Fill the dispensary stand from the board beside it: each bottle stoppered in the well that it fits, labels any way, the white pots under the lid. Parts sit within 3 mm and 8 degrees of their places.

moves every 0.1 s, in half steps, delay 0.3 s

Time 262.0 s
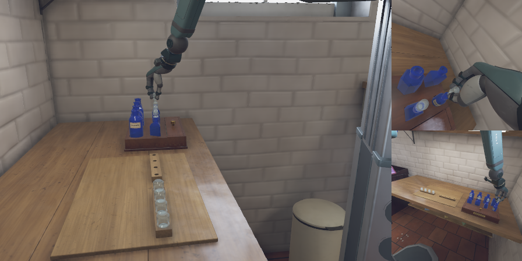C517 R458558563497600503430495571009t516534624i524557625m506558625e519436506

R500512500
R500514500
R500514500
hold
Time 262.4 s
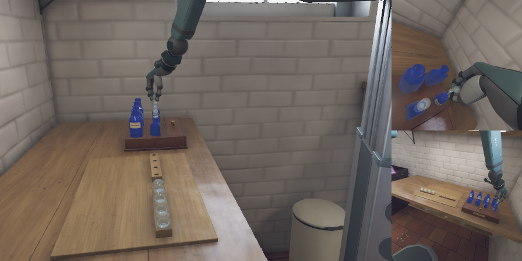C517 R458560562497600503430495571007t516535624i525557625m507557625e519438506

hold
hold
R502518499t503528488i496486494m499487494
R501528497t504537480i495481491m498482490
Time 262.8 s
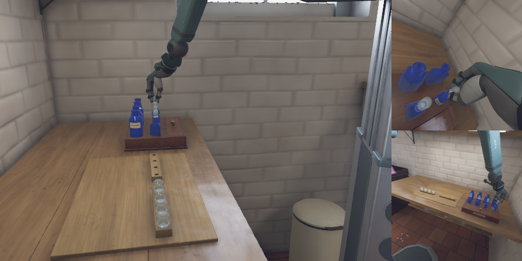C517 R458562563496600504430495571007t516535624i525556625m507557625e520440506

R502534496
R502536496t504537480i495480491m498481490
R504534495i495481491
Ri494483492
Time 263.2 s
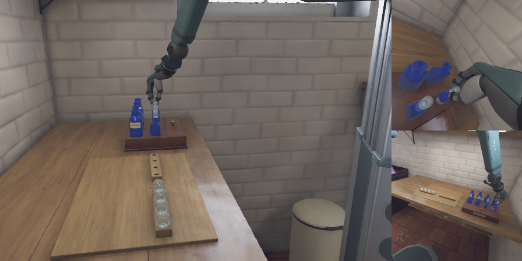C517 R458564563496600504430494571006t516536623i524556625m508557625e520442506

hold
hold
R507524500t504528487i500485493m504485493
R507516500t502510497i501494498m502495498
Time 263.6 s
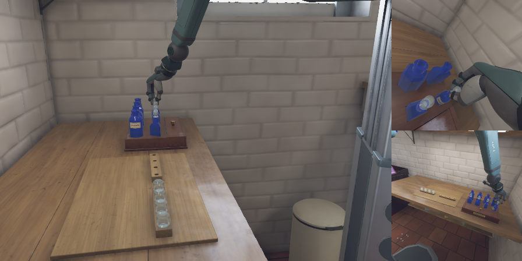C517 R458564563495600505430493571003t515537623i521555624m502556623e520443505

R504510500t500499500i500501500m499500500
R502504496t499497500i498503500m496501500
Rt499495500i498505500m498504500
Rt500490501i500512501m500510501
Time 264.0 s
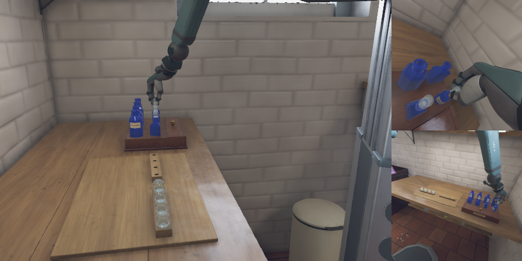C517 R459564563496600504430494571005t516536623i523555624m504558624e520443506

R500502500i501515501m502512501
Ri502512501m504508501
Ri502503500m503502500
Rm503498500
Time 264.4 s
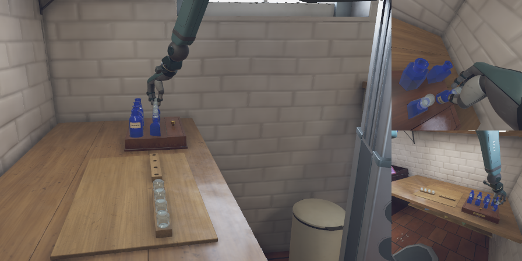C517 R459565562497600503430495571020t515529624i521563625m501565624e520442506

Ri501497500
R500498500t500496500i500502500m502503500
R501490497
R500478496i500503500
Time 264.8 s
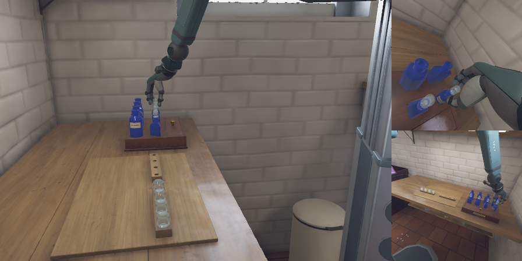C517 R459564562497600503430495571029t515525624i524569625m505569625e520442506

R502460487500498500500
R503448475
R507446451500494500500
R509454431500492500500
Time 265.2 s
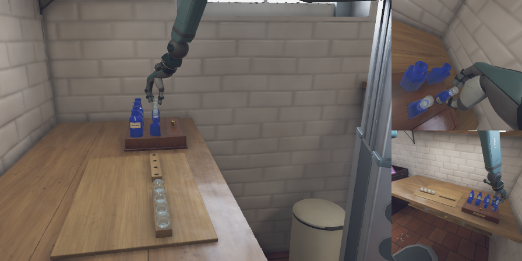C517 R459561562496600503430495571035t515522624i524572625m507572625e519439506

R512470413500490500500
R514488400499488498500
R515502395499486498500
R513508391499486498500
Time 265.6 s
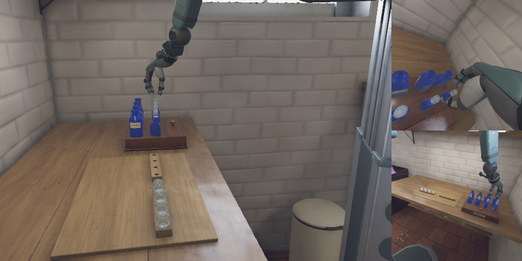C517 R460550550496600504427494568036t515522624i524572625m507572625e518424503

R514510388499484498500
R513510387500484500500
R513510387498482501500
R512510387497482499500
